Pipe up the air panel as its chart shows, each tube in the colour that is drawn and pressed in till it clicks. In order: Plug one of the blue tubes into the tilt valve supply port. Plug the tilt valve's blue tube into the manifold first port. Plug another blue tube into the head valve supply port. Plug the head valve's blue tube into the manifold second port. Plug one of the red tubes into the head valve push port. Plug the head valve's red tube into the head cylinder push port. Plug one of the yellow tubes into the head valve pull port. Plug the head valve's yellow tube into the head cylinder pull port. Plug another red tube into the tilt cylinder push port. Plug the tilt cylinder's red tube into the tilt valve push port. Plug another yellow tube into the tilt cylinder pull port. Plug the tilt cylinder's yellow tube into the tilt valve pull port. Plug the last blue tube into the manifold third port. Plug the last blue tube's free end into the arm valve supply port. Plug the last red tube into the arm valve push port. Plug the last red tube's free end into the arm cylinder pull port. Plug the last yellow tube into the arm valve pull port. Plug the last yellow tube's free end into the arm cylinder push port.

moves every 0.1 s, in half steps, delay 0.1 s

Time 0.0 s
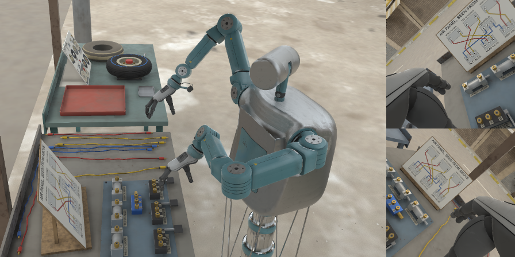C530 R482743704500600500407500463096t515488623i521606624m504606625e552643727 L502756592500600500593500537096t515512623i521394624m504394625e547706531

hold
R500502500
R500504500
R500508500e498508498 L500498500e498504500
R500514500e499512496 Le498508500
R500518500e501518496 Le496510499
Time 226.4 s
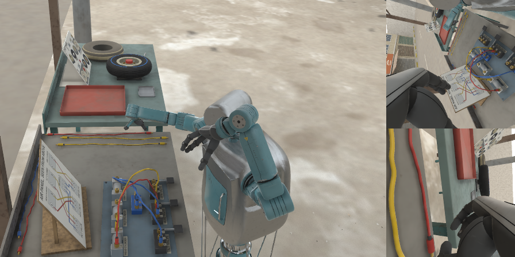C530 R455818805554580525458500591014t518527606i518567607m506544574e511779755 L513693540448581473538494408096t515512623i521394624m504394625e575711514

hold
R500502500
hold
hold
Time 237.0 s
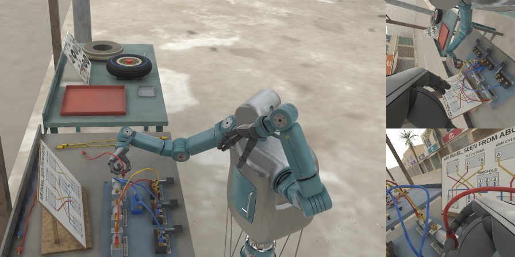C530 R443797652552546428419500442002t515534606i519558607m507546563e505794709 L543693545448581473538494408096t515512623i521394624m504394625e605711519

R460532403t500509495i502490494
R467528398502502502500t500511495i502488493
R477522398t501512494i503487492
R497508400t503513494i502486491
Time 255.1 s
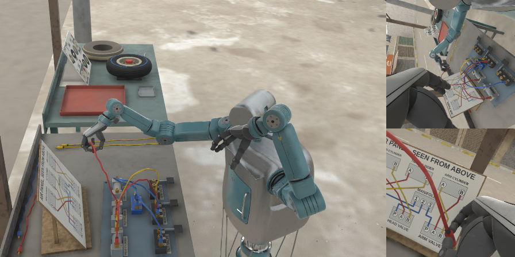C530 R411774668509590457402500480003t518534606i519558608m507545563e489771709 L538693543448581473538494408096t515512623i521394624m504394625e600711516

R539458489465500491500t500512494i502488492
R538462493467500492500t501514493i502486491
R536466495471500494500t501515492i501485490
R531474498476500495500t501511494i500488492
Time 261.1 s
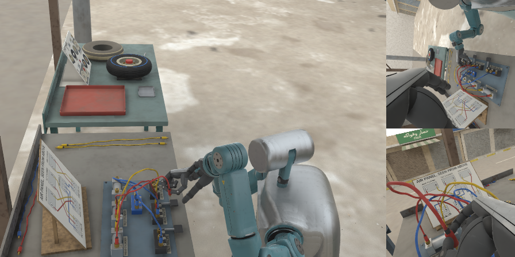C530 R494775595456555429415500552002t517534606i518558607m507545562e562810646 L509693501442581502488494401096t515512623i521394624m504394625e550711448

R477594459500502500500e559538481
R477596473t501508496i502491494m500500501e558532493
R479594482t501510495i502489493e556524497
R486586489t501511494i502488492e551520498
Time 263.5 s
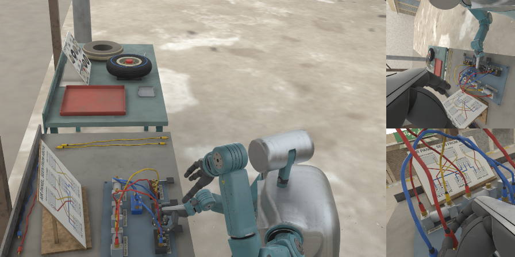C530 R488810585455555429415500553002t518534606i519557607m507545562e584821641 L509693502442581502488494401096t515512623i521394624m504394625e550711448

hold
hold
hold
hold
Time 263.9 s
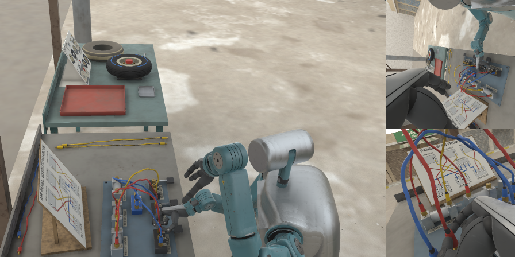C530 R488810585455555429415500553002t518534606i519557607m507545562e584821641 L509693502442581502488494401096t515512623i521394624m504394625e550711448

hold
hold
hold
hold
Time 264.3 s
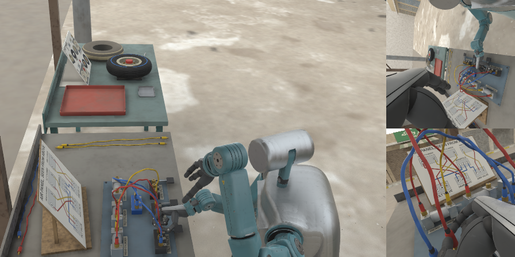C530 R488810585455555429415500553002t518534606i519557607m507545562e584821641 L509693502442581502488494401096t515512623i521394624m504394625e550711448

hold
hold
hold
hold
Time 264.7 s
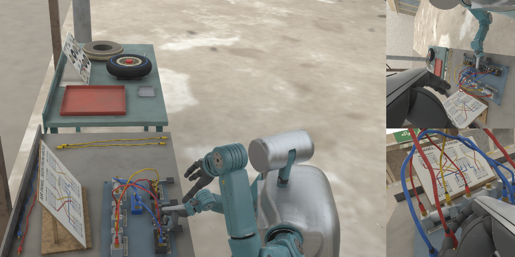C530 R488810585455555429415500553002t518534606i519557607m507545562e584821641 L509693502442581502488494401096t515512623i521394624m504394625e550711448

hold
hold
hold
R500502502494500509500
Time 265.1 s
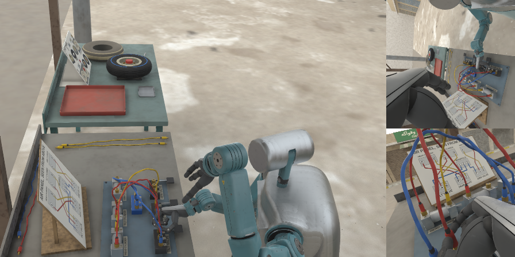C530 R488810585455555429415500553002t518534606i519557607m507545562e584821641 L509693502442581502488494401096t515512623i521394624m504394625e550711448

R500506502490500518500t499506498m500500501
R500508502488500520500t499507497i502492495
R500508502488500520500t499506497i502492496
hold
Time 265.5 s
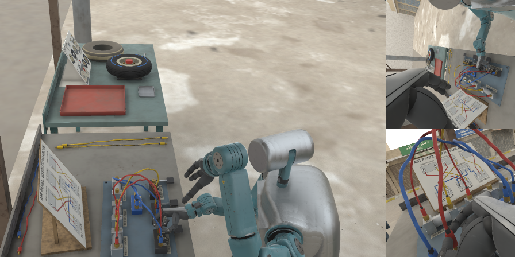C530 R487811585450544426416494553002t518534606i519557607m507545563e589822641 L509693502442581502488494401096t515512623i521394624m504394625e550711448

hold
R500500500500502502500
R500500500
hold
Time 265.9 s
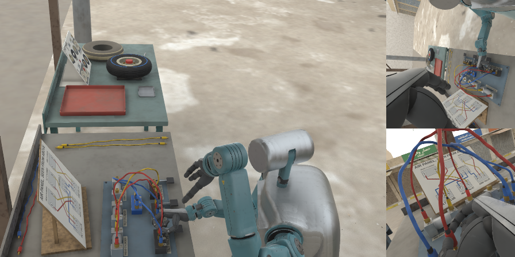C530 R487811586447540425416491554002t517534606i520557607m507545563e593823640 L509693502442581502488494401096t515512623i521394624m504394625e550711448

hold
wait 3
R500500500501500494500
R498500498503500482500
R500502498506498479500
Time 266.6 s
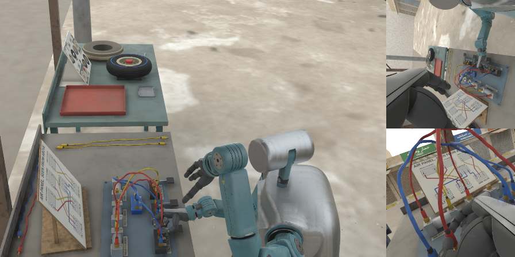C530 R487812586449542425416494554002t517534606i520557607m507545563e592823640 L509693502442581502488494401096t515512623i521394624m504394625e550711448

R500504500t501508497i501491495
R500508500501500496500t501507497i501492495
R500508500i500492495
R500506500
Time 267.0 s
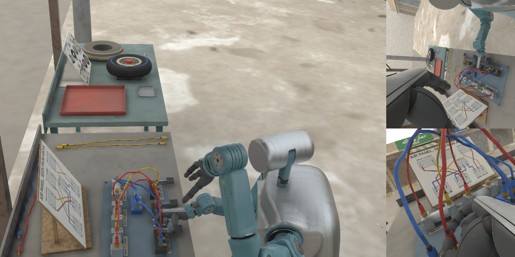C530 R487813585452548426416499554002t518534606i520557607m507545563e588822640 L509693502442581502488494401096t515512623i521394624m504394625e550711448

hold
Rt501509496i502491494
Rt501510495i503489493
Rt501512494i503487492
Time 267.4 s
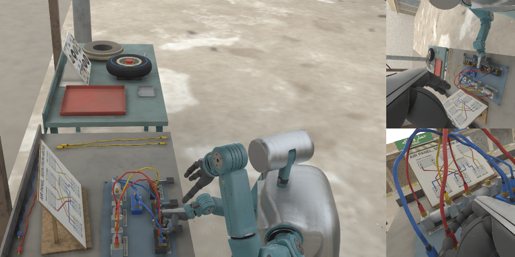C530 R487813585453548426416499554002t518534606i521557607m507545563e589823640 L509693502442581502488494401096t515512623i521394624m504394625e550711448

Ri500489493
hold
Rt501513493i502486491
Rt502515493
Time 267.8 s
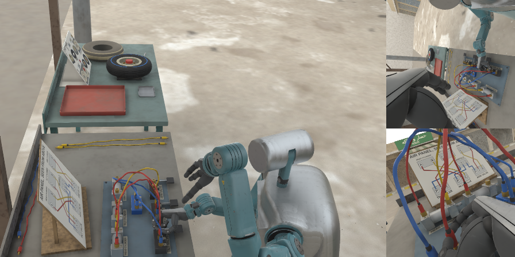C530 R487813585452548426416499554002t518534606i519558607m507545563e589823640 L509693502442581502488494401096t515512623i521394624m504394625e550711448

Rt502516491i503484489
R500502500t501512494i501487492m500500499
Rt500508497i500491495
hold
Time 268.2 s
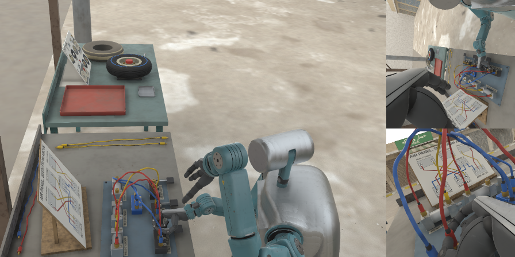C530 R487813585452548426416499554002t518534606i520557607m507545562e589823640 L509693502442581502488494401096t515512623i521394624m504394625e550711448

Rt501510495i501489493
Rt502512494i503487492
R502502498502500500500t502514492i503485490m500500501
R502506498505500505500t502516491i504484489
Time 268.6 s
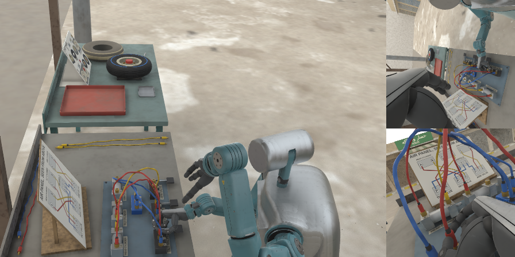C530 R487813586452548426416499554002t518534606i518558607m507545562e589823640 L509693502442581502488494401096t515512623i521394624m504394625e550711448

R503512496506500509500i504484489e514502503
R505516497506500511500
R505518497506500509500
R504518499507500505500
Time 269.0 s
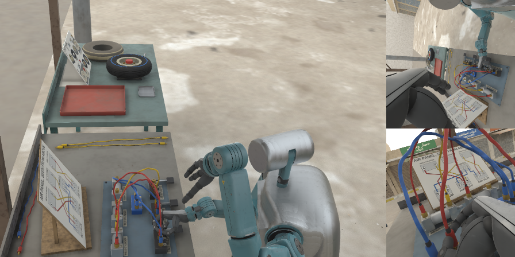C530 R487814585449547428416490554002t518535606i518558607m507545563e591823640 L509693502442581502488494401096t515512623i521394624m504394625e550711448

R504522499505500505500
R504524499504500503500
R504528499t500515493
R504528499
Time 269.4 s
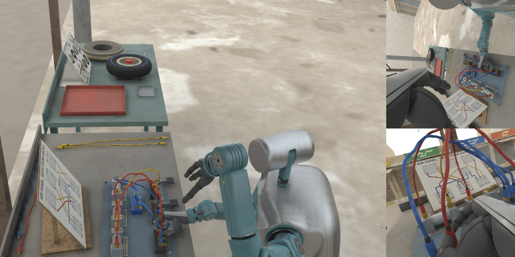C530 R488815585446547430417485553001t520536605i518558607m507545563e593823640 L509693501441581502488494401096t515512623i521394624m504394625e550711448

Rt499515492i503483490
R504520499500500498500
hold
R502518498
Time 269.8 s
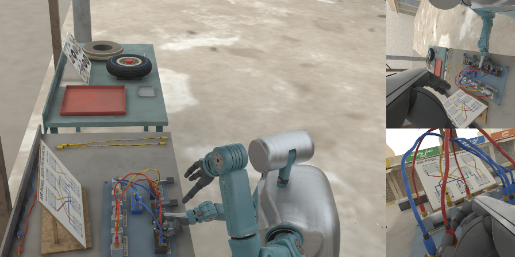C530 R488817585446547430417485553000t522537605i520559607m507545563e594823640 L509693502442581502488494401096t515512623i521394624m504394625e550711448

R500512498t499508496i501490495
R498502500t500501500i500499500
R496498499t500499500i499500500
R496498497t500498500i500501500
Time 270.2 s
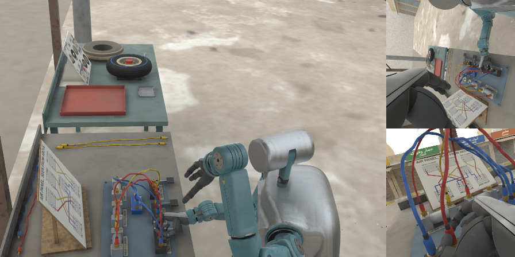C530 R488816585447547430417485553001t522536605i520560608m507545563e593823640 L509693502442581502488494401096t515512623i521394624m504394625e550711448

R503490505500500500500t500498501i500501499
R516474521502502498500t500498501i500502500
R525458539507506493500t498493501i499506500m500499504
R528446554517510485500t497494500i498506500m500499506e481484537
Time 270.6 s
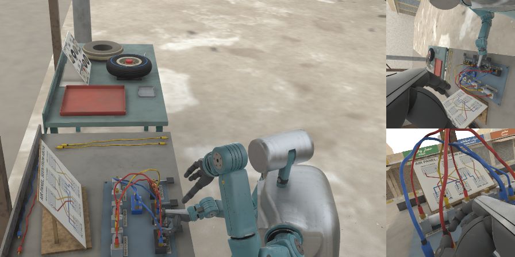C530 R490813588447549431417486554005t522533606i520562608m507545563e593823641 L509693501442581502488494401096t515512623i521394624m504394625e550711448

R523446558525514478500t497495500i498504500m500500506e453482532
R514458554530518473500t497498501m500500506e432482513
R511472561530520471500i499500500m500499505e431480509
R517482581530520471500m500499504e444474524
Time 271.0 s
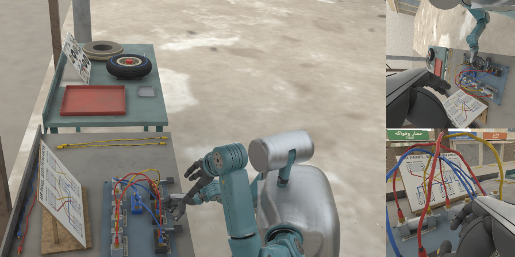C530 R494804601449568447421489561013t518527606i518567608m507544571e586820647 L509693502442581502488494401096t515512623i521394624m504394625e550711448

R525490601528520471500e466472540
R527494611524518472500e484470550
R529498612521516476500e501470555
R531502612521514478500
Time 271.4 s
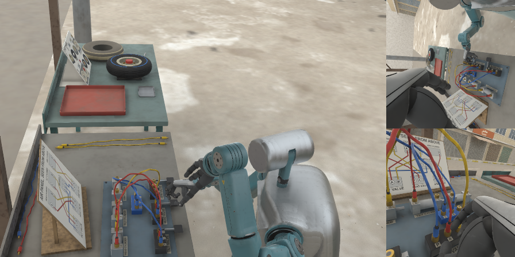C530 R500802623459585468428492569013t517527607i517567608m507543574e578814654 L509693502441581502488494401096t515512623i521394624m504394625e550711448

R531504612519514477500
R531504612516514479500
R530504606516512483500
R528504597513512484500
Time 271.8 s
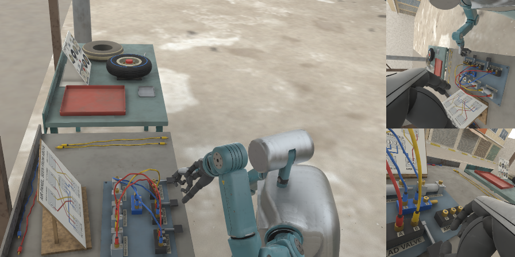C530 R507804647471594483434493575013t517527607i517567608m507543574e583808666 L509693502442581502488494401096t515512623i521394624m504394625e550711448

R522504584511510486500
R519504569509508487500e526476532
R515504548508506491500
R508500524
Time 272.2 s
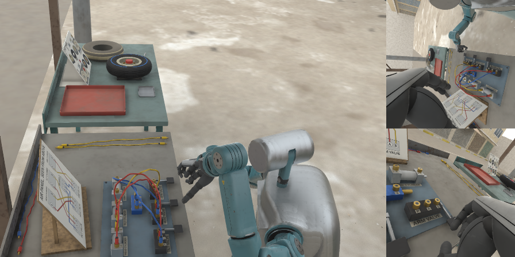C530 R512805664479597492439493579013t517527607i517567608m507543574e590803674 L509693502442581502488494401096t515512623i521394624m504394625e550711448

hold
hold
B500499500
B502495502
B506487507
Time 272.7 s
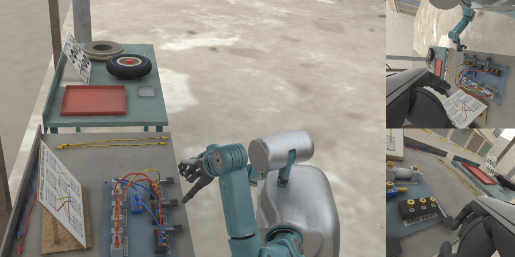C530 R512805666480598493439493579013t517527607i517567608m507543574e591802675 L509693502442581502488494401096t515512623i521394624m504394625e550711448

B512477512
R497504504 B517467516
B520459519
B523453522
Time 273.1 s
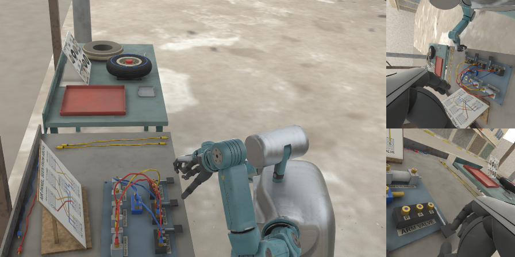C530 R505804672480598493437493577013t517527607i517567608m507543574e583802684 L508693508441581500491494401096t515512623i521394624m504394625e550711456

B526449525
B528445528
B529443529
B530443528
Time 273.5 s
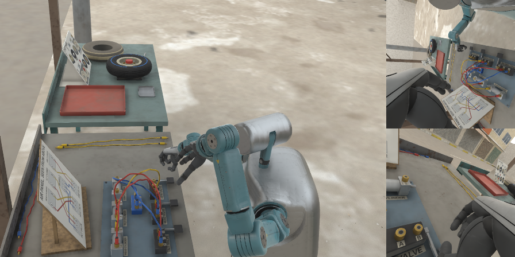C530 R488805688481598491431493572013t517527607i517567608m507543574e565802705 L503693524442581496499494400096t515512623i521394624m504394625e549711475

B529445527
B526448525
B523453523
B520460520
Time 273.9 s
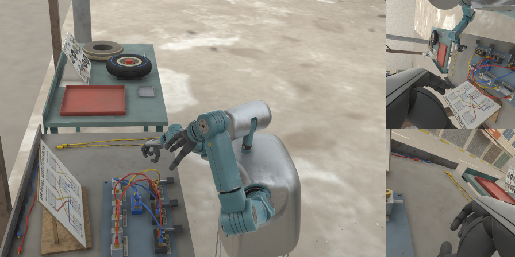C530 R467805703482598489425493566013t517527607i517567608m507543574e542802727 L496693541442581491507494400096t515512623i521394624m504394625e547711496

B517468516
B512476512
B507485508
hold
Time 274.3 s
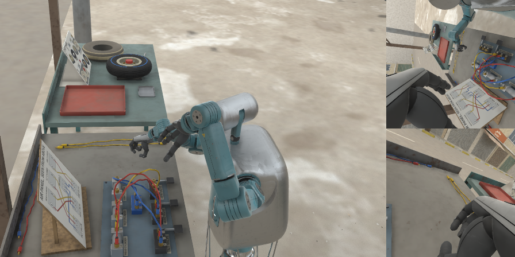C530 R453805711482598488422493562013t517527607i517567608m507543574e528802739 L491693551443581487513494401096t515512623i521394624m504394625e544711509

hold
hold
hold
hold
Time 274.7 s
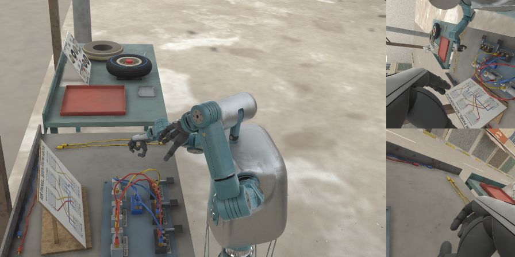C530 R453804711482598488421493561013t517527607i517567608m507543574e526802740 L491693551443581487513494401096t515512623i521394624m504394625e544711510

hold
hold
R497504524505504495500
R492510551508508489500
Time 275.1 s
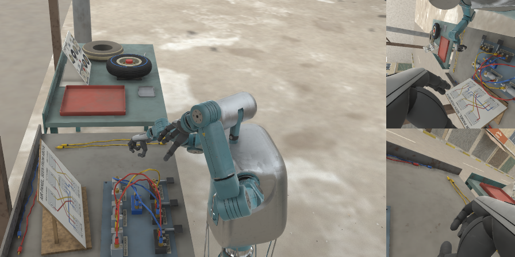C530 R452805711482598488421493561013t517527607i517567608m507543574e526802740 L491693551443581487513494401096t515512623i521394624m504394625e544711510

R491514578513512484500
R494518595516516481500
R498520606519518477500
R503520609521518476500
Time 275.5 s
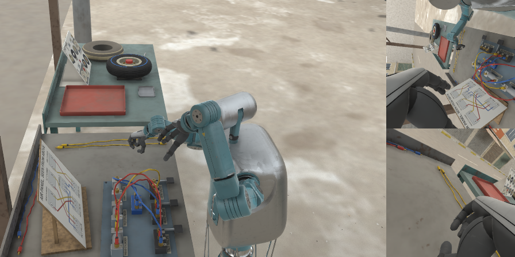C530 R451808727492600498426496567013t517527607i517567608m507543574e527798744 L491693551443581487513494401096t515512623i521394624m504394625e544711510

R514520609521518474500
R524520607520520471500
R539520601520522471500e515466527
R553522592520522471500e523468527
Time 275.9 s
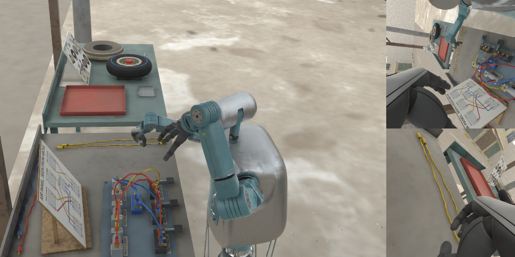C530 R455812751513598512436499577013t517527607i517567608m507543574e528791750 L491693551443581487513494401096t515512623i521394624m504394625e544711510

R564520582519520473500
R566520570518518473500
R560522559515516476500
R550524548512514478500
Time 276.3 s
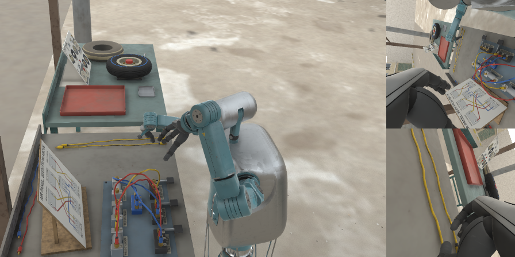C530 R468816769535591522448500585013t517527607i517567608m507543574e534785755 L491693551443581487513494401096t515512623i521394624m504394625e544711510

R536524534509512483500
R524524521507510487500
R512518511
R504506503
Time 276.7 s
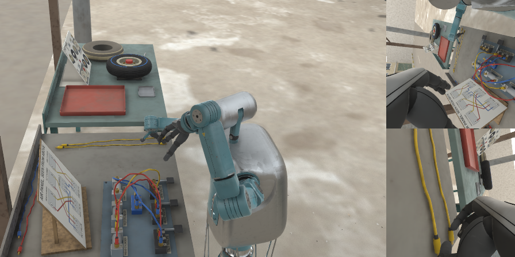C530 R477821777548584524456500590013t517527607i517567608m507543574e536785756 L491693551443581487513494401096t515512623i521394624m504394625e544711510

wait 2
R500500500
hold
R502506502500502498500
R507516507501508496500
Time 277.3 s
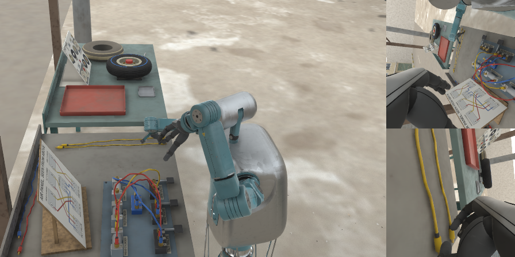C530 R478822777549584524456500590013t517527607i517567608m507543574e536785756 L491693551443581487513494401096t515512623i521394624m504394625e544711510

R510526512501510494500
R514530513503510494500
R514530513503508496500
R515526509501506496500
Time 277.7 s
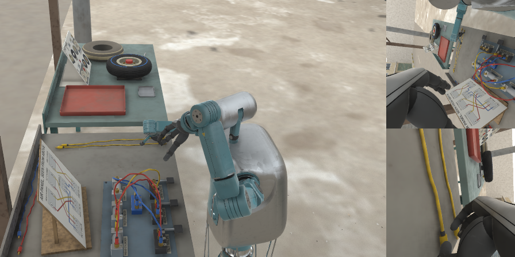C530 R480827780554581521463500593013t517527607i517567608m507543574e536786755 L491693551443581487513494401096t515512623i521394624m504394625e544711510

R513522507500504498500
R509516504
R507510503
hold
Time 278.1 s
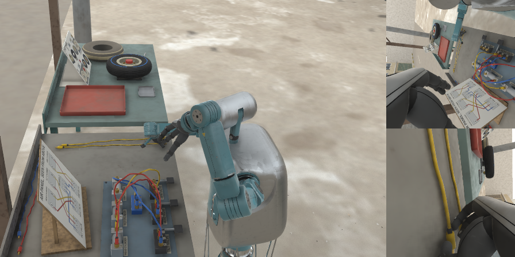C530 R482831781555581521465500594013t517527606i517567607m507543574e537788754 L491693551443581487513494401096t515512623i521394624m504394625e544711510

hold
Rt501505500i500496501
hold
hold
Ri500496501
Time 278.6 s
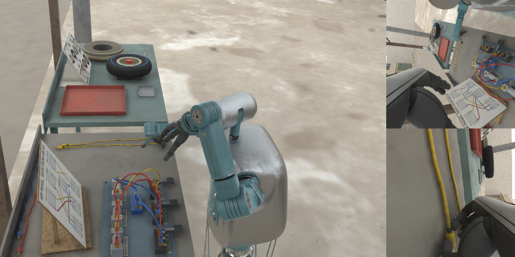C530 R483831781555581521465500594008t517530606i518564607m507543574e537788754 L491693551443581487513494401096t515512623i521394624m504394625e544711510

Ri500496501
Rt500501501i500496501
Rt500502501i500496501
Ri500496501
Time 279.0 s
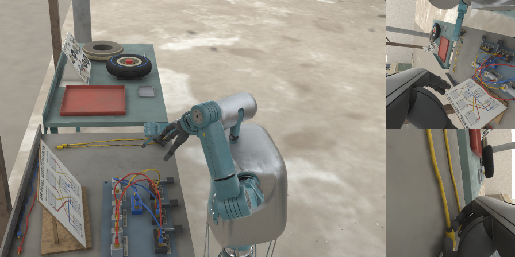C530 R483831781555581521465499594004t517533606i518561607m507543574e537788754 L491693551443581487513494401096t515512623i521394624m504394625e544711510

Rt501504498i501495498m500500499
Rt502511494i502490494m500500497
Rt503516491i503485491
Ri503486492m500500497
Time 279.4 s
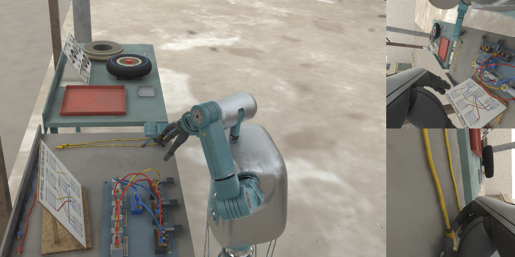C530 R483831781555581521465500594002t517534606i518559606m507543572e537788754 L491693551443581487513494401096t515512623i521394624m504394625e544711510

Rt503516491i503485492m500500497
Rm500500497
Rm500500497
hold
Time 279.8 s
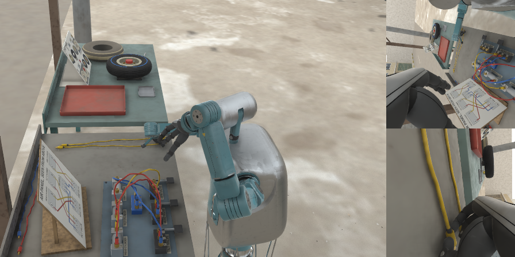C530 R483831781555581521465500594002t517534606i518559606m507543568e537788754 L491693551443581487513494401096t515512623i521394624m504394625e544711510

Rt503516491m500500497
R500496498497500504500
R499478494496498511500
R495454483492496519500t503515491i503487493m500501498
R490436466489496526500t502511494i502490496m500501498
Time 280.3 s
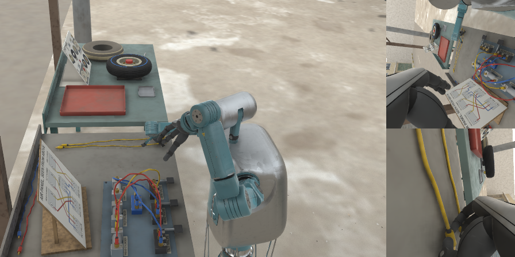C530 R482829781552583519465500594002t517534606i518559607m507544565e539787755 L491693551443581487513494401096t515512623i521394624m504394625e544711510

R486432448486494530500i502491496e519492508
R480436433486494532500t501513492i502489494m500501499e511476514
R475444420486494530500t501515491i502488493e500462518
R472456411486494528500t502516490i503486492e487460516
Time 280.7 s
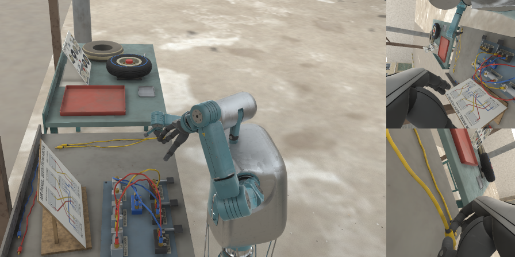C530 R479816770532594513461501592002t518534606i519558607m507545563e543785757 L491693551443581487513494401096t515512623i521394624m504394625e544711510

R470466404487494526500t502517489e479462514
R466474402487496524500t502518489i503484491e468450516
R466480404488496522500e460430517
R470486413488496518500e457430512
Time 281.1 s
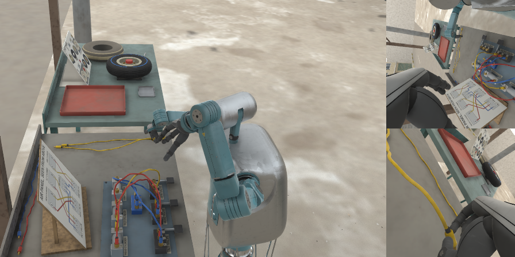C530 R472808750512599506456500590002t518534606i518558607m507545563e539775760 L491693551443581487513494401096t515512623i521394624m504394625e544711510

R473490419489496516500
R470490415489494516500e449524480
R463488405486492520500t502516491i502486492e444534473
R460486403484488521500t502512493i501490494m500500499e448522476
